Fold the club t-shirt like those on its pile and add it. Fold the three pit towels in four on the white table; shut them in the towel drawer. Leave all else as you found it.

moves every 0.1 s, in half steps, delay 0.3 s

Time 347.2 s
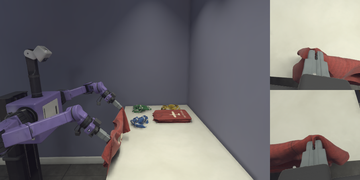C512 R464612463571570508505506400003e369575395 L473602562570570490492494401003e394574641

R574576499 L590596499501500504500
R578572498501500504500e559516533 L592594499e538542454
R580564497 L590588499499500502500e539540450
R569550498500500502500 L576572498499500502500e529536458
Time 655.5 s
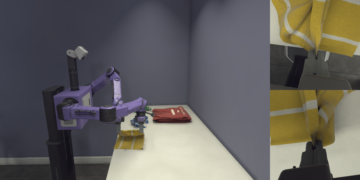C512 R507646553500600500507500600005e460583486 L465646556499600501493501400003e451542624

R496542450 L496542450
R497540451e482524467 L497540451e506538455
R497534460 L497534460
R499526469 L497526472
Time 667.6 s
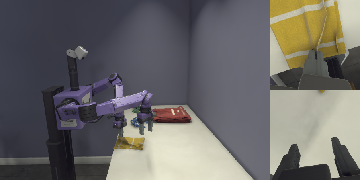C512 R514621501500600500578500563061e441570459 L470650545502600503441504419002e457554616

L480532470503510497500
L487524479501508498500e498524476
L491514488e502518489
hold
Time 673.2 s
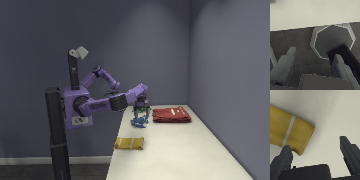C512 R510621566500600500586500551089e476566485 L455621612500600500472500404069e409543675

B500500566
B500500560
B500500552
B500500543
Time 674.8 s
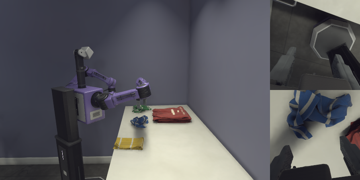C512 R514621635500600500559500581089e513566548 L445621655500600500512500401069e373543692

L498498499 B543500499
B531500499
B517500500
B506500498
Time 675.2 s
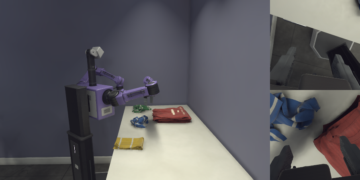C512 R530621653500600500559500581089e529566567 L462621674500600499512499401069e389543711

B501500491
B502500480
L502500500 B505500468
R506504501 B508500458
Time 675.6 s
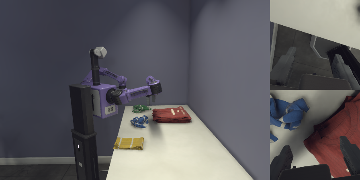C512 R534621658500600500559500581089e535566574 L466621679500600499511499401069e395543718

R504502499 B509500449
R501500496 L501500498 B511500442
R499498496500502500500 B512499435
B512499429
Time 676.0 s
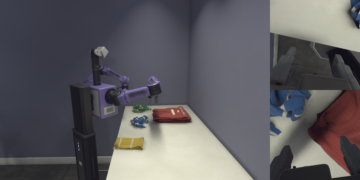C512 R540621646500600500567500574089e533566564 L474621674500600500501500400069e406543720

L502500500500502500500 B513499424
R500500498 B514499422
B514499420
B514499420
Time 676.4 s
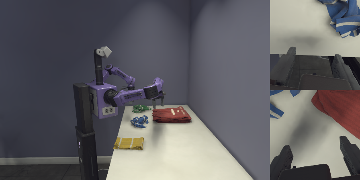C512 R548621625500600500580500560089e526566544 L488621664500600500483500401069e431543721

B514499421
B514499425
B513499429
B511499435
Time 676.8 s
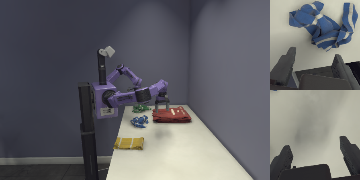C512 R552621595500600500592500540089e511566521 L503621647500600500460500408069e462543717

B510499442
B509499451
B507499459
R501500504 B505500469
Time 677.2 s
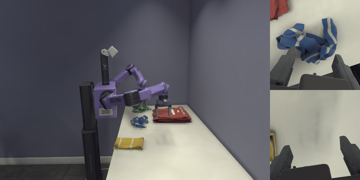C512 R549621565500600500599500517089e494566505 L514621627500600500439500421069e488543706

B504500480
L499500502 B502500490
R501500504 L499500504500498500500 B496500497
R501500504500498500500 B484500500
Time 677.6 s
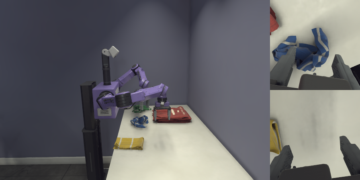C512 R545621551500600500600500505089e482566497 L517621617500600500431500428069e502543697

B470500501
B457500500
B448500499
R494496499 B442500499
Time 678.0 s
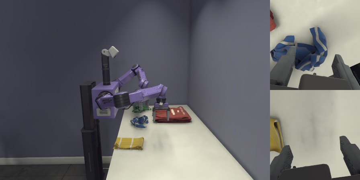C512 R543621551499600500600501505089e478566496 L516621617499600500430499428069e501543696

B439500500
B440500500
B445500500
B454500500
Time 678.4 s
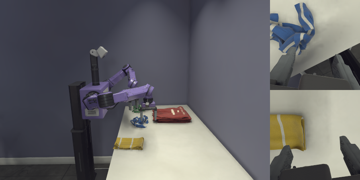C512 R517621552500600500600500505089e457566497 L490621618500600500430500428069e480542697

B465500500
B478500500
B491500500
hold
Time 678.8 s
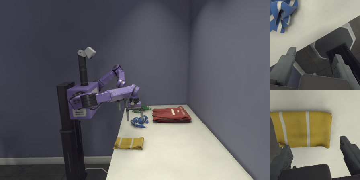C512 R494620552500600500600500505089e433566498 L467620618500600500430500428069e456542698

hold
hold
hold
hold
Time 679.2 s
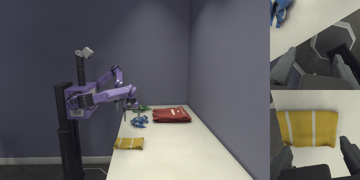C512 R491621552500600500600500505089e427566498 L464621618500600500430500428069e450542698

L500500500
hold
hold
hold
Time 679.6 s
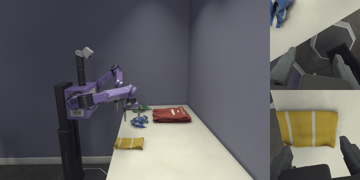C512 R491621552500600500600500505089e427566498 L464621618500600500430500428069e450542698

R499498504 L501498504500498500503
R503498520500504500500 L509496519500492500500
R508496541500508500500 L518490539500482500506
R513492571500514500500 L530484567500472500500
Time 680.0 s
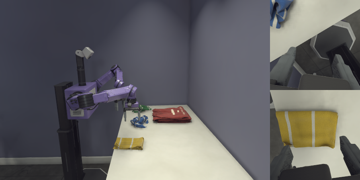C512 R491621552500600500600500505089e427566498 L464621618500600500430500428069e450542698

R518488594500520500500 L539480587500462500504e466498572
R520486608500522500500 L544478600500458500500e461502579
R521486612500522500500 L545476604500456500504e457504578
R521488612500524500500 L545476604500454500500e456504572
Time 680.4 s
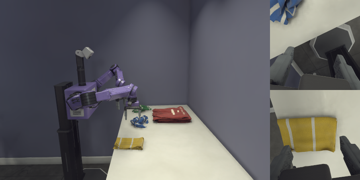C512 R493620560500600500600500500089e431564501 L467619625500600500439500421080e448542702

R518488611500524498500e554476580 L545476604502454500504e454506566
R518488611501524498500 L545476604502454500500e455508560
R518488609501522498500 L546476600502456500500e457510553
R515490591502518500500 L538480583502462500500
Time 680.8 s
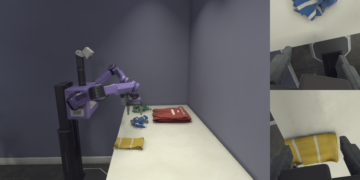C512 R496618578499600500599501487089e441558513 L475615643500600499461499408088e441542716

R512492567502514500500 L527484561502472500500
R507496537 L517490535502484500500
R504498516 L508494515502492500503
hold
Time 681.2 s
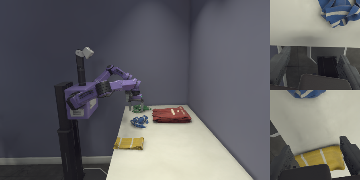C512 R499616595500600500597500475089e448555527 L482612658500600499484499401088e434544725

R500500500500500500500
hold
hold
hold
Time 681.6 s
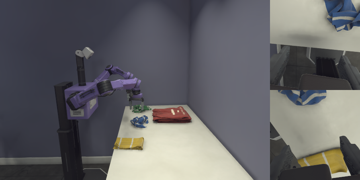C512 R500616599500600500596500472089e450554531 L484611661500600500490500401091e432544727

hold
R507504503500492500500 L499506496502508500496
R512508507500484500494 L499514494505518497492
R522514513500472500500 L500522492509528494500
R526520516500464500491 L501528487513536493495
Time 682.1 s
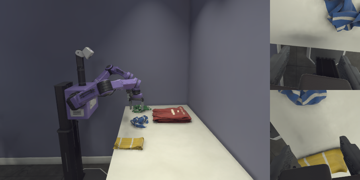C512 R500616599500600500596500472089e450554531 L484611661500600500490500401091e432544727

R529524518500460500500 L501532485515540492500e523508486
R529526518500458500495 L501534485515542492495
R527528518500458498500 L501534485515542492500
R525528521500458498495e520536522 L503534485514542490495
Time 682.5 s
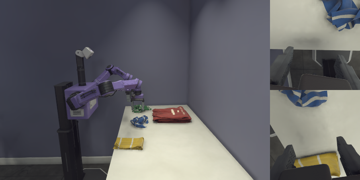C512 R502617600500600500598500482078e452557534 L484613661503600504479504402078e434544725

R525528519500458498500 L503532485514542490500
R523530517500456500495 L503532485514544490496
R522530515500456500500 L503532485515544492500
R519532518500456500496 L503532485515542492495e523514484
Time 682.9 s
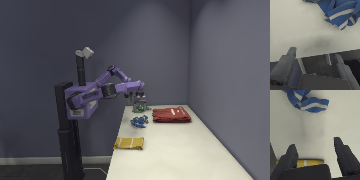C512 R507622604500600500600500509068e455562538 L484619658509599512454515412068e438545722

R516532517500458500500 L503532485514542490500e523516486
R514532517500458500500 L503532485514542489496e522518489
R514534515500458500500 L504534483511542487500
R512536518502458500495 L506534482508542484496
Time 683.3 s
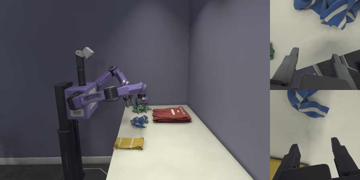C512 R511627606500600500594500534059e458567542 L484625655518597517435524428059e442546719

R512540516501458498500e510538516 L506536482506542482500
R512542516500458498497e508542517 L506536482506542482496
R512544516500458498500 L506536480506542482500
R510544516500458500500 L508534480506542482497
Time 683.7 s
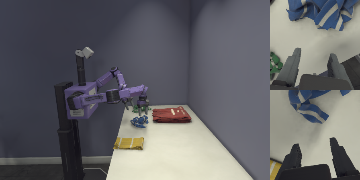C512 R514633609500600500583501556054e460572545 L485630653529594518422534448051e445549718

R510544514500458500500 L508534480504542483500
R508546515500458500495 L508534480504542483496e513536509
R506548515500458500500 L508534480504542483500e511538512
R505548513500460500500 L506534482506542482500
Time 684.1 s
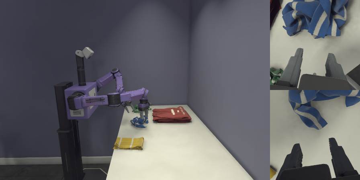C512 R516640612500600500567500575051e461579548 L486637649542590513416544469044e447553718

R502540510500466500500 L505528485505534486500
R501528506502474500500 L504520489504526489500
R501516504 L503510493
L501506496501506496497
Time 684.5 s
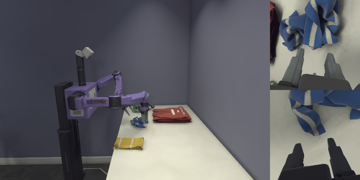C512 R517648614500600499546501589046e462585552 L488642646553585503416553491040e449559719

R500502502500498498500 L500502498500502500497
hold
hold
hold
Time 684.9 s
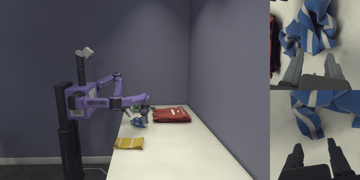C512 R517652615500600500536500593046e462587553 L488645645557582499418557502037e450561720

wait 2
R498504499 L502502500
R496510499 L504504501
R494516501 L506508501
R494520501 L508510500
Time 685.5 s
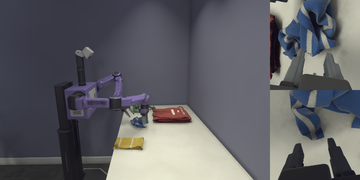C512 R517652615501600500536500593046e462587553 L488645645557582498418557502037e450561720

R494522501 L510512500500500498500
R494524499500500502503 L510512500
R494524499e500518502 L510512500
R494524501e498518499 L508514500
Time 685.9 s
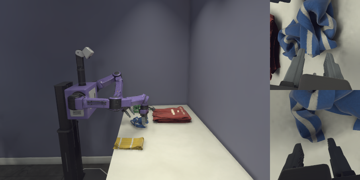C512 R516654616501600500536500593046e462588552 L489646645557582498418557502037e450562719

R494524501e498520499 L508516500
R496524501e501514504 L506520501
R498522500e498512500 L506522499
R500522500 L504524499502500500500
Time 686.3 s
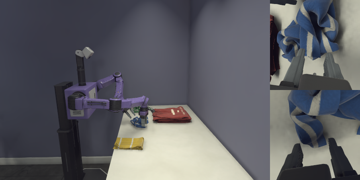C512 R515658616500600500536500593049e462590552 L491648645558582498418558502037e451563719

R500516500 L504518499
R500510500 L502514500
hold
hold
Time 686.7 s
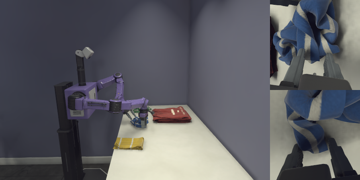C512 R515662616500600500536500593049e461593553 L492652645558582498418558502037e453565718

hold
hold
R500502500500500500494 L502500500500500500496
R500502500500500500486 L504502501500500500490
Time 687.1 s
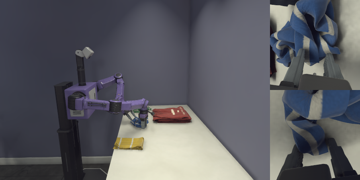C512 R515663616500600500536500593049e461593553 L492654645558582499418558502037e453566717

L506502501
R500500500500500500492 L508502500500500500495
L508502500
hold
L504500499
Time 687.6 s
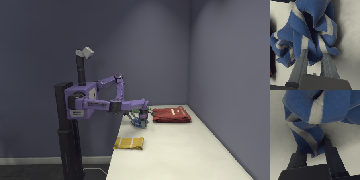C512 R515664616500600500536500593035e461593553 L493654645558582499418558502027e454566717

L502500500
R500500500500500500493 L502500500500500500493
hold
hold
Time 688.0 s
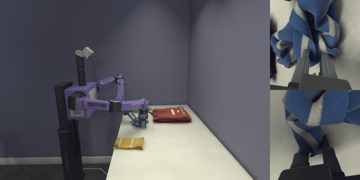C512 R515664616500600500536500593027e461593553 L494654645558582499418558502022e454566717

hold
R500500500500500500493 L500500500500500500495
hold
L502502500
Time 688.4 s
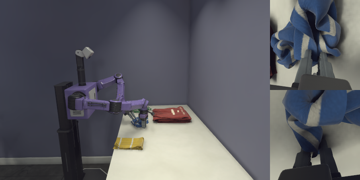C512 R515664616500600500536500593020e461593553 L494654645558582499418558502015e454566717

hold
R500500500500500500495 L502500500500500500497
L500500500
L500500500
hold
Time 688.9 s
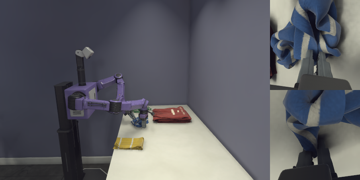C512 R515664616500600500536500593013e461593553 L494654645558582499418558502010e454566716

R500500500500500500495 L500500500500500500495
hold
L502500500
hold
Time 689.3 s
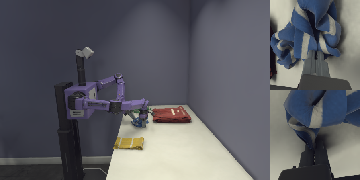C512 R515664616500600500536500593007e461593553 L494655645558582499418558502004e454566716

hold
hold
hold
hold
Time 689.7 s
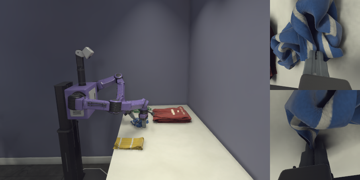C512 R515664616500600500536500593006e461593553 L495655645558582499418558502002e454566716

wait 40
R497490497500508500500 L498492500499500504500e496500507
R494478493500518500500 L499480502500500508500e491492513
R489454486500530500500 L497458503499500515500e483480514
R482434477500538500500 L495440503500500518500
R474416469500540500500 L492422502499500521500
R469408464500540500500 L492414500499500521500
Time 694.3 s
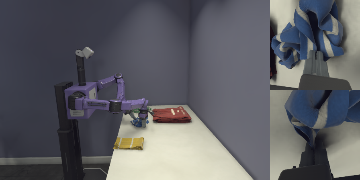C512 R514661615500600500541500591006e461592552 L495653645555583499417555502002e453566717

R466406463500542498500e486440442 L494412499501500520500e472458513
R466410463501542498500 L494414499500500518500e475464508
R466412459503542495500 L491414498502500516500e477466506
R463412455505540495500 L487412499501500512500e476464502
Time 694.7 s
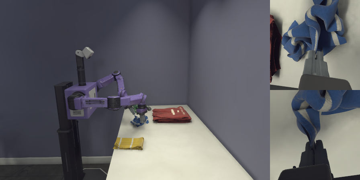C512 R510648610501600500561499579006e461584544 L494640645546589498411546502002e449559720

R458410454505538495500 L485412497501500512500e476464502
R456410453505538495500 L485410495500500510500e476466502
R456410453503536495500 L483412496500500510500e477466499
R456410455503534495500 L483410498500500510500e477466497
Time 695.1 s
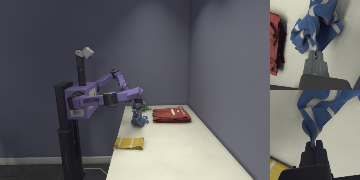C512 R505633604504600502578495563006e457574534 L492626645538593499407538502002e444553722

R457410457503534495500 L483410498500500510500e476466495
R457408459503534495500 L481410498500500510500e478466493
R458406461503534493500 L481408496500500510500e477466491
R458404463504534493500 L481406496500500510500e477466489
